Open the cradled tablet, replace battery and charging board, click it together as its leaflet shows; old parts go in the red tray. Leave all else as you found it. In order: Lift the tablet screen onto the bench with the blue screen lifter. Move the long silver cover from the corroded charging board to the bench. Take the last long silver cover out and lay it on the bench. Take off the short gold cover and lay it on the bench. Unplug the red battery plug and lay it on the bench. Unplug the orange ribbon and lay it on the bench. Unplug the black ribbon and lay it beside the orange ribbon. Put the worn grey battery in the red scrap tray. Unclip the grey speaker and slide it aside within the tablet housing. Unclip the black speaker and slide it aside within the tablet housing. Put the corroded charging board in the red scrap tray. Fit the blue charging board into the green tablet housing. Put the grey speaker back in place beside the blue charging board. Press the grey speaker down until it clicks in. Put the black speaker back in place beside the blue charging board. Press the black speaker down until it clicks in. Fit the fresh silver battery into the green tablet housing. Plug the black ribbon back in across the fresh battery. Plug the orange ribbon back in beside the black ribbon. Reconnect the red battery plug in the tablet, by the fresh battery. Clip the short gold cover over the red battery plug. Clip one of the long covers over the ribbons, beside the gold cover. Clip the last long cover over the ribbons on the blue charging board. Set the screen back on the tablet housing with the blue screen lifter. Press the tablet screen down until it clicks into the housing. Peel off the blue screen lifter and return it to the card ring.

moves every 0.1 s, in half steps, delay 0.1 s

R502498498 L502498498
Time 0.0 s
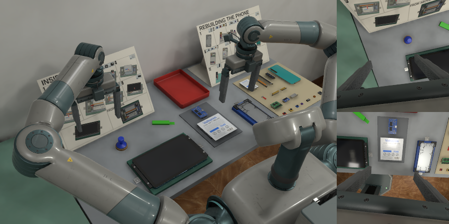C542 R570699502500600500586500551128e654645508 L447704466500600500586500551128e430649383

B502498506
B505493519
B508488532
B509487534
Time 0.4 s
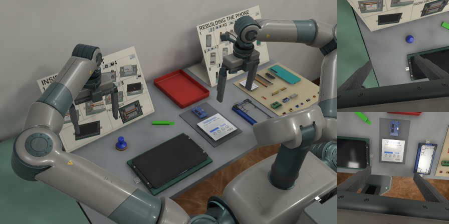C542 R567699503500600500584500554128e651645511 L445704462500600500584500554128e430649381

B506492523
hold
hold
R500496494 L500496494
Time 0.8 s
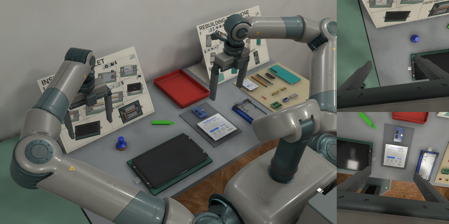C542 R561699505500600500581500559128e643645519 L442704458500600500581500559128e432649374

hold
hold
hold
hold
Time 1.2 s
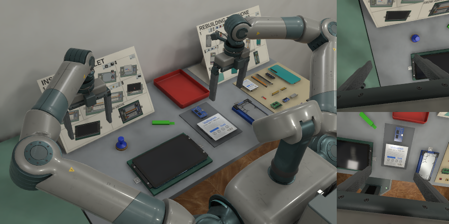C542 R561699505500600500581500559128e643645519 L441704458500600500581500559128e431649374

hold
R500524496500500500460 L515520515500500500460
R498552494500500500460 L529544533500500500460
R498584490500500500460 L546572554500500500460
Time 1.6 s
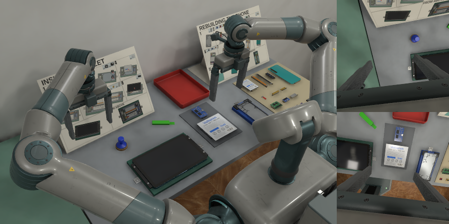C542 R561701505500600500581500559110e643646519 L442706459500600500581500559110e431649375

R499604488500500500460e493542522 L555586566500500500460
R499614486500500500460e493544522 L561594573500500500464
R497618484500500500468e489546524 L563596573
R497616484e485550523 L561596573502500500500
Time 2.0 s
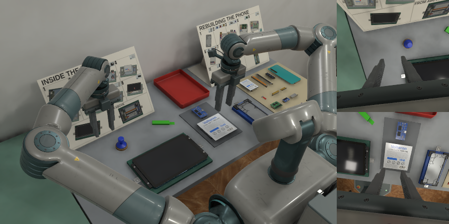C542 R560718503501600500581500559032e642652523 L451720470500600499581500559050e432654386

R497608484500498502500e485548521 L559592569
R497590486 L550578558
R498568490 L540560546
R498540492 L523534525
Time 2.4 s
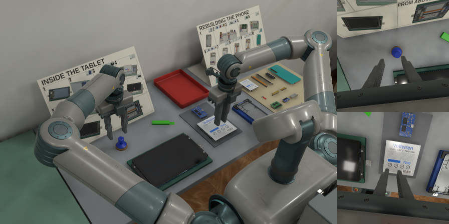C542 R559736501500600500580500559024e640659526 L460735482500600499581500559050e435660399

R500518496 L512516511
R500504496
hold
hold
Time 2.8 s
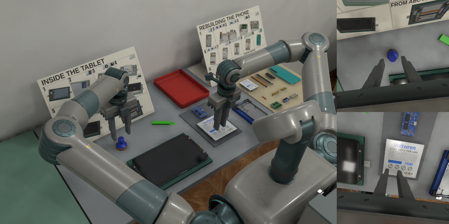C542 R559740501500600500580500559024e639662527 L462739484500600500581500559050e436662403

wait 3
R500496498 L500496498
hold
L500496496
hold
hold
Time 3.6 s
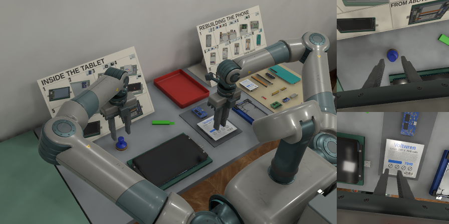C542 R559740501500600500580500559024e639662527 L462738484500600500581500559050e436662403

hold
L500508500
L498518502e504506510
L498530502
L500534500
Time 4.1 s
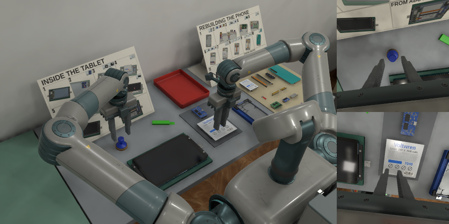C542 R559740501500600500580500559024e639662527 L462740484500600500581500559050e436662403

L502536498
L502534498
R500498496 L500524498
hold
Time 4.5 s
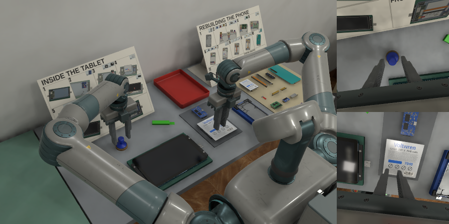C542 R559740501500600500580500559024e639662527 L462746484500600500581500559050e436665404

hold
hold
L500498498500500502460
L500498498500500502460
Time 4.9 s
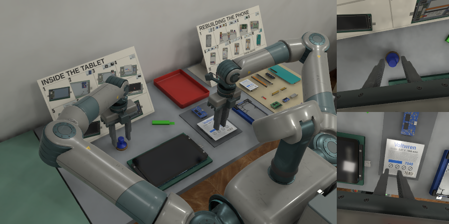C542 R559740500500600500580500559024e639662527 L462747484500600500581500559050e436666404

L500498498500500500461
hold
hold
L500490498
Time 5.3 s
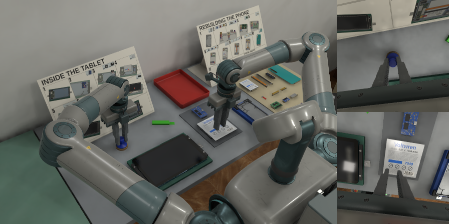C542 R559740500500600500580500559024e639662527 L462747484500600500581500559022e436666404

L506478496
L529460487
L557448474
L590456462e514460501
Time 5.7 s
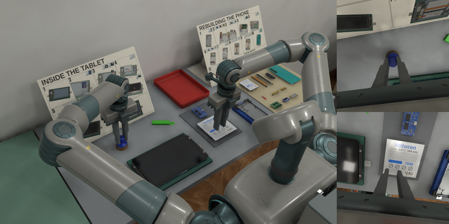C542 R559740500500600500580500559024e639662527 L463745484500600500581500559022e436664404

L614472451e518462507
L629490444e521468515
L633496442e525472521
L635498440
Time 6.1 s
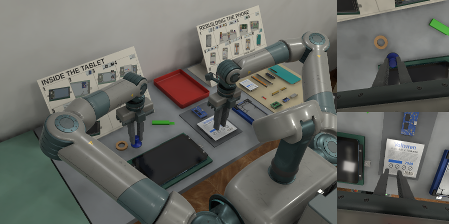C542 R559740500500600500580500559024e639662527 L480739477499600501581500559022e439657404

L633500442
L621506445
L602512454
L567518469e525494531
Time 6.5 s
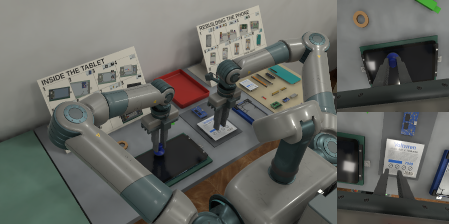C542 R559740500500600500580500559024e639662527 L502739468499600500581500559022e444653409

L535522484e513502521
L512522493500500500500e503508512
L502520498
L500512498
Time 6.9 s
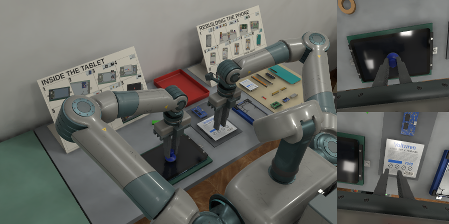C542 R559740500500600500580500559024e639662527 L510743465500600500581500559022e447652413

hold
L500504498
L500500498
hold
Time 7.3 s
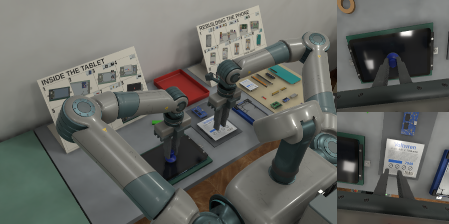C542 R559740500500600500580500559024e639662527 L510743465499600500581501559022e447652414

L500498498
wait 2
L500494498
L500490498
L500484498
L500480498
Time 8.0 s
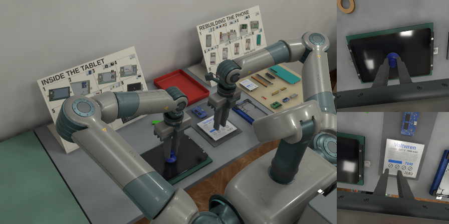C542 R559740500500600500580500559024e639662527 L510743465499600500581501559022e447652414

L500478498
R500498498 L496484498500498500500
L478484495500486500500
L456482490500472500500
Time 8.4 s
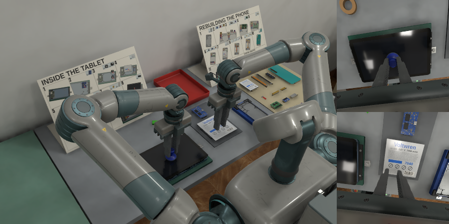C542 R559740500500600500580500559024e639662527 L510741465499600500581500559022e447651413

L437484485500460500500e470494449
L425490483500454500500e466496442
L419496482500450500500e465500440
L417496484500450500500e467502440
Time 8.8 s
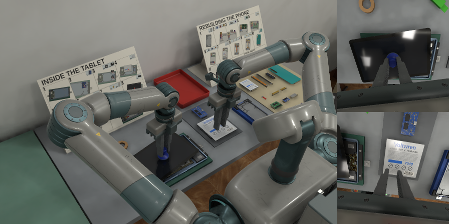C542 R559740500500600500580500559024e639662527 L501738463500600500568500574022e443650405

L417498482500448500500
L417498482500450502500
L417498482500450502500
L417496484500450502500
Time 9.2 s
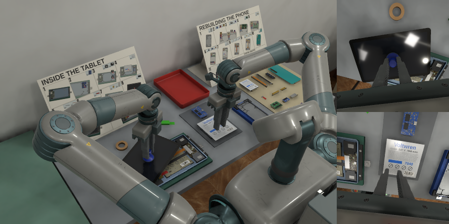C542 R559740500500600500580500559024e639662527 L487738460500600500543500590022e437650395

L417496482500448500500
L417498482500448500500e478506449
L417498482500448502500e482504451
L419498482500450502500e484504455
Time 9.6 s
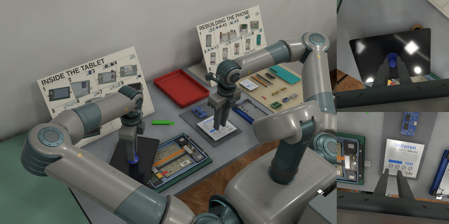C542 R559740500500600500580500559024e639662527 L473738458500600499515501599022e433652385

L419498482500450502500e484508457
L419498484500450500500e486508459
L419500484500450500500
L419502484500450502500
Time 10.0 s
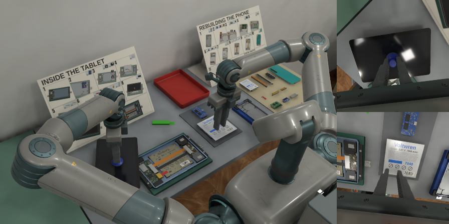C542 R559740500500600500580500559024e639662527 L460738455500600499485501599022e430653377

L421512483500448502500
L425522485500450502500
L440536487500454502500
L460542492502460502500
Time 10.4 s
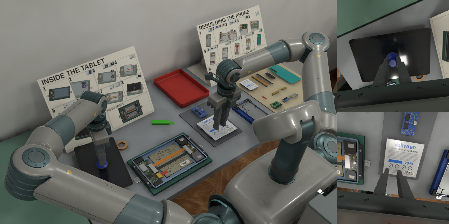C542 R559740500500600500580500559024e639662527 L446740452500600499457501590022e428655371

L480536495502474502500
L492524496
L498514498500496500500
L502510498
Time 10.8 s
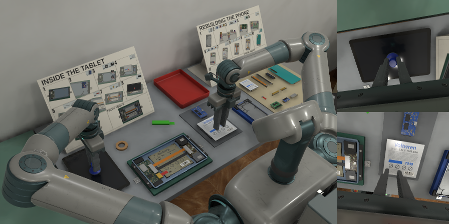C542 R559740500500600500580500559024e639662527 L441747451500600500441500581022e427659370

hold
hold
hold
hold
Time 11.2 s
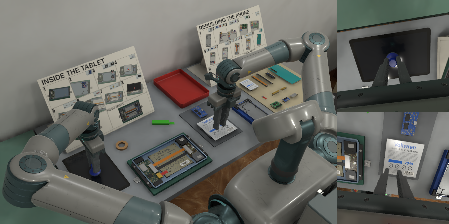C542 R559740500500600500580500559024e639662527 L441749451500600499441500581022e426660370

L500498498500500500528
hold
hold
hold
R486500489 L502486500e504490504
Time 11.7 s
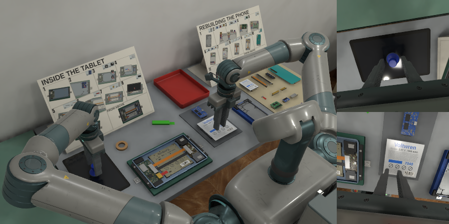C542 R559740500500600500580500559024e639662527 L441749451500600499441500581050e426660370

R461504470 L502464500e508480500
R430508449 L481448485e505480480
R407512430 L444450458e496494448
R391514419 L417464436e489508427
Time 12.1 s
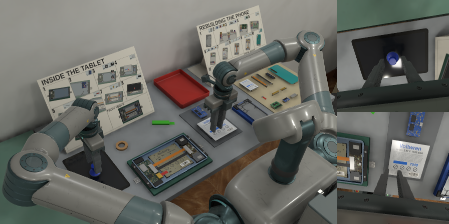C542 R554740497500600500581500559024e632661528 L440744451500600499441500581050e427657369

R382514413 L409480432e485524425
R389520419 L430490445e486530443
R405530430500502502500 L459494468
R434536451
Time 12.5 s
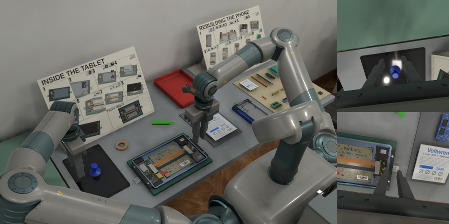C542 R535743483501600500581499559024e606658526 L426740441500600500441500581050e425660357

R465534472
R488526489500500502500
hold
hold
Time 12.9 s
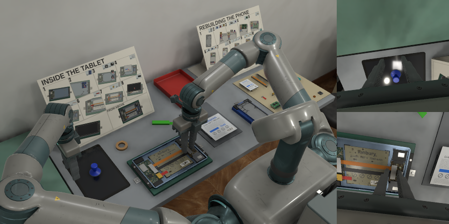C542 R527749477501600500581499559024e594661524 L424740439500600499441500581050e425661355

hold
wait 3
L504498502
hold
hold
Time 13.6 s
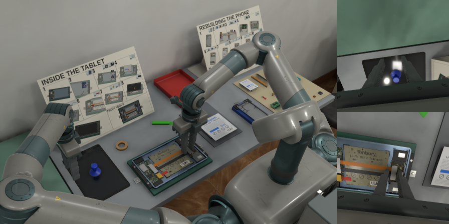C542 R527750477500600500581500559024e594661524 L424740439500600499441500581050e425661355

hold
hold
R502500498500500500476
hold
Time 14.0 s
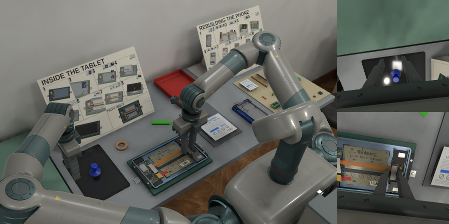C542 R527749477500600500581500559022e594661524 L425740440500600499441500581050e425661355

hold
hold
R500498498
R500494500
R502488500
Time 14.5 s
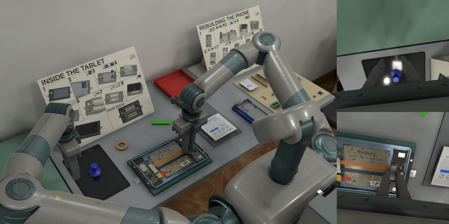C542 R527749477500600500581499559015e594661524 L425740440500600499441500581050e425661356

R502480500
R520476499
R554470498e548478504
R590474496e578478509
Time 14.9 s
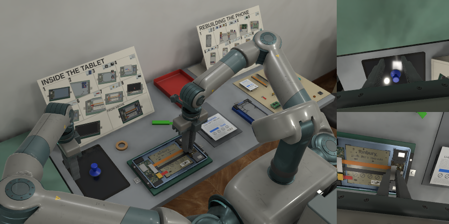C542 R527747477500600500581500559015e595660524 L424740440500600499441500581050e425661355

R622486493e601488514
R624510493e597508518
R604538495e575526519
R572550495
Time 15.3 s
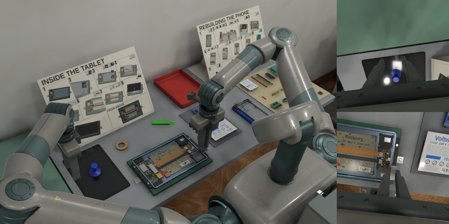C542 R544745476499600501581500559015e610657526 L425740440500600499441500581050e425661355

R538548498
R516530499
R506516498
hold
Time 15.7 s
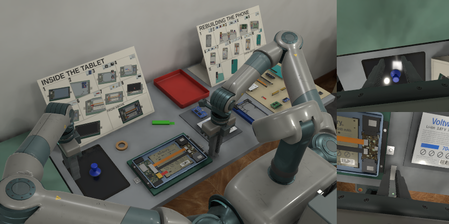C542 R553752476500600500581500559015e615662528 L425740440500600499441500581050e425661355

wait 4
R502498500
hold
hold
R502478500500500500510
R498456498500500500509
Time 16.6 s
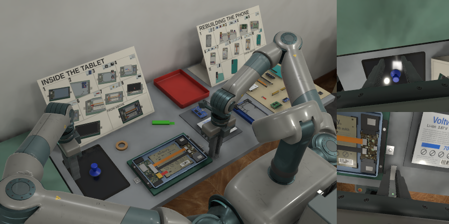C542 R553753476500600500581500559015e615663528 L425740440500600499441500581050e425661355

R472444489
R441450475e439462479
R406468462e395468473
R382484455e369480468
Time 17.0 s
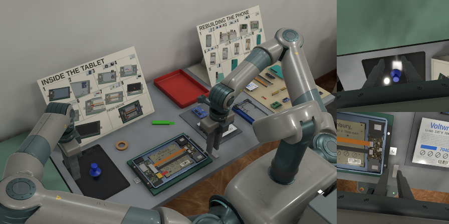C542 R549746474500600500581500559024e612658526 L425740440500600499441500581050e425661355

R370494448e359492464
R368498446e362500458
R368498446e366504452
R368500446e374510448
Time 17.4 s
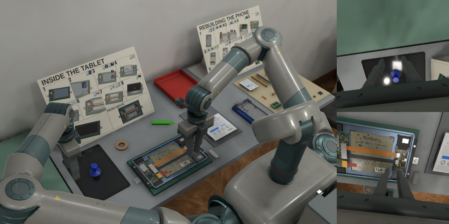C542 R528744466501600500581499559024e590655520 L424740440500600499441500581050e425661356

R368500448e378514443
R370502448e386518441
R386512455
R407524464
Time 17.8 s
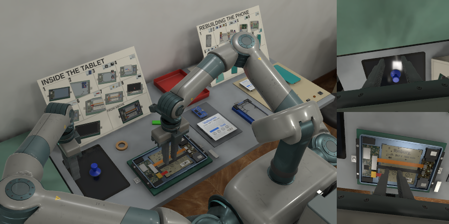C542 R506744457501600500581499559024e569656510 L424740440500600499441500581050e425661356

R443532477
R472528491
R494518498
hold
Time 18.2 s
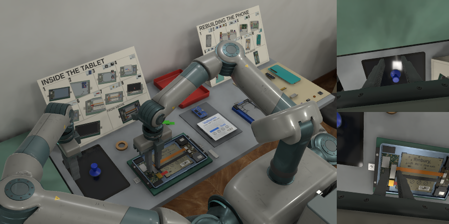C542 R494748452501600500581499559024e558661504 L424740440500600499441500581050e425661356

hold
hold
R502500500500500502476
hold
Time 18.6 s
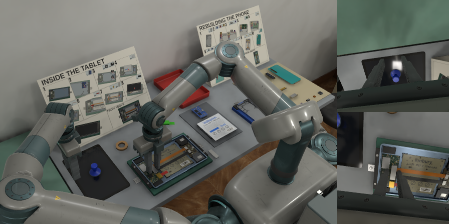C542 R494750453501600500581499559024e558661504 L425740440500600499441500581050e425661356

hold
hold
hold
R500496498
R500490498
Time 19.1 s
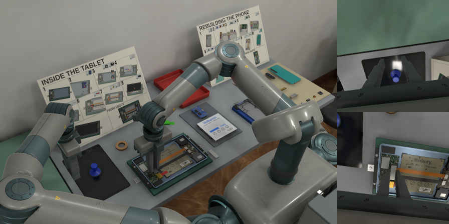C542 R494750453500600501581499559015e558661504 L425740440500600499441500581050e425661356

R500484498
R496476492
R483466467
R469466435
R454482404e429492429 L502498498
